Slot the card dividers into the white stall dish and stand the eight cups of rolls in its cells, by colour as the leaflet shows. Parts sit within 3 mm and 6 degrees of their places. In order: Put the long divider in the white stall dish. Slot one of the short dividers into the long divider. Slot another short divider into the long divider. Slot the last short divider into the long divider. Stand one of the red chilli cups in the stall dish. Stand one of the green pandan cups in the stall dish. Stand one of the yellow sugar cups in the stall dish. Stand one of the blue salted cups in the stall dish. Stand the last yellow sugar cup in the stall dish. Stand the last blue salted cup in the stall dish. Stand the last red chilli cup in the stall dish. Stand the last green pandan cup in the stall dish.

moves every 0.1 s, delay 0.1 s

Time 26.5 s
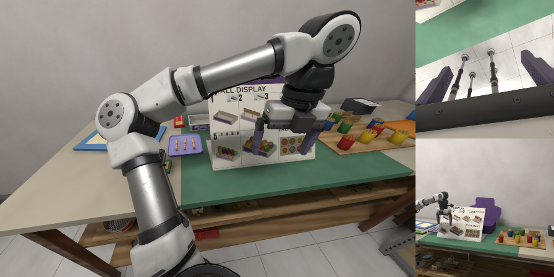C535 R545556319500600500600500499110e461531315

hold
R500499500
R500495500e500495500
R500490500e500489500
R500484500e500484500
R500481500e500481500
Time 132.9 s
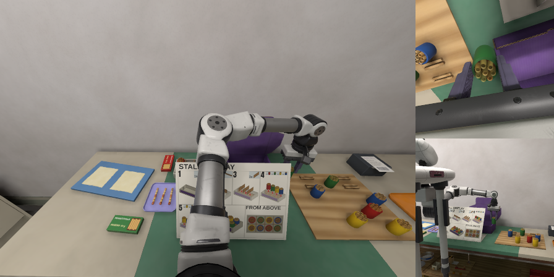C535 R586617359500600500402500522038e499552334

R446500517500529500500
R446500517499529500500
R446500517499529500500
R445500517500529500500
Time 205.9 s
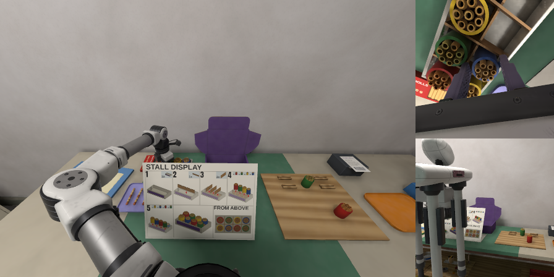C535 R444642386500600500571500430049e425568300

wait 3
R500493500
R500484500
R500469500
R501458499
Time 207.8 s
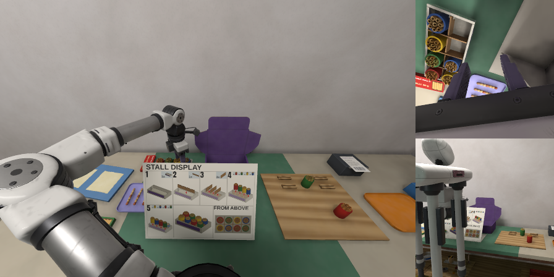C535 R474612367499600501551501414049e427547293

R558499499500512499500
R558500499499512499503
R557500499499512500500
R557500499500512500500e526503531
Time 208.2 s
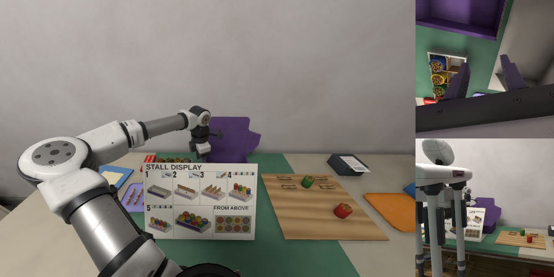C535 R498612366500600500536500407049e437546305

R558500499500512499500
R558501500500513499500
R557500500500513500500
R557500499500512500500
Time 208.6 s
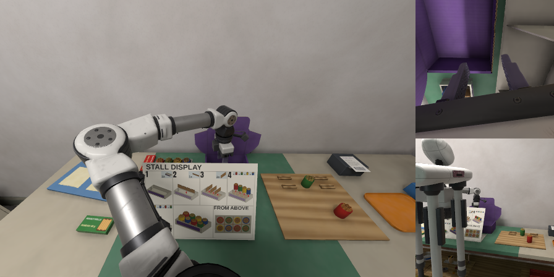C535 R522612366500600500518500402052e450547317

R557500499500512500500
R557500499500512500500
R557500500501512499500
R558500500501512499500
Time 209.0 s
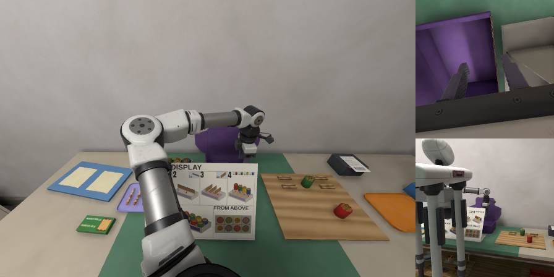C535 R546612365499600500501500400052e468548327

R558500499500512500500
R558500499500512500500e550509516
R557501500501512500500e550511513
R557501500501512500500
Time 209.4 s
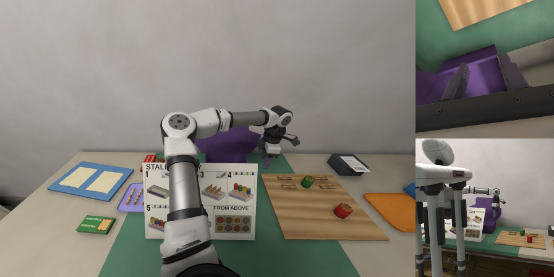C535 R570611365500600500484500401052e489551334

R558500499500512500500
R558500499500512499503
R557500499500512499500
R557500500501513500500
